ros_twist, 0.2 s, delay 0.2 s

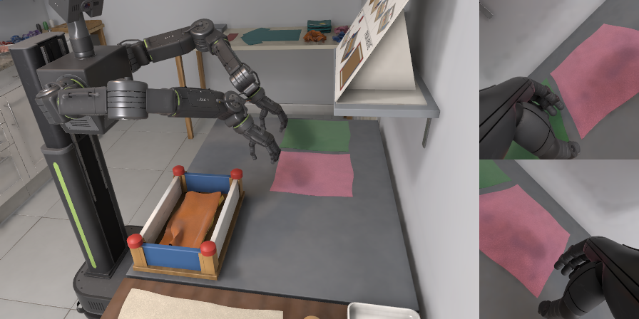R 641 -98 108, 0 0 -100, 100 1 0, 46, tips 12 10 104, 18 68 105, 3 69 105, -10 68 103, -23 71 91. L 641 97 107, 1 0 -100, -100 -1 -1, 46, tips 12 -10 104, 18 -68 105, 3 -68 105, -10 -69 102, -23 -70 92. Base. Camera 817 -1078 713, -21 83 -52, 98 21 -7

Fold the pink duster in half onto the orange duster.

right_twist: {linear: {x: 0.062, y: -0.002, z: -0.055}, angular: {x: 0.00, y: 0.00, z: 0.00}}
right_gripper: {position: 0.046}
right_thumb: {thumb_x: 0.000, thumb_y: 0.000, thumb_z: 0.000}
right_index: {index_x: 0.000, index_y: 0.000, index_z: 0.000}
right_middle: {middle_x: 0.000, middle_y: 0.000, middle_z: 0.000}
right_ring: {ring_x: 0.000, ring_y: 0.000, ring_z: 0.000}
right_little: {little_x: 0.000, little_y: 0.000, little_z: 0.000}
left_twist: {linear: {x: 0.062, y: -0.001, z: -0.053}, angular: {x: 0.00, y: 0.00, z: 0.00}}
left_gripper: {position: 0.046}
left_thumb: {thumb_x: 0.000, thumb_y: 0.000, thumb_z: 0.000}
left_index: {index_x: 0.000, index_y: 0.000, index_z: 0.000}
left_middle: {middle_x: 0.000, middle_y: 0.000, middle_z: 0.000}
left_ring: {ring_x: 0.000, ring_y: 0.000, ring_z: 0.000}
left_little: {little_x: 0.000, little_y: 0.000, little_z: 0.000}
cmd_vel: {linear: {x: 0.000, y: 0.000}, angular: {z: 0.00}}
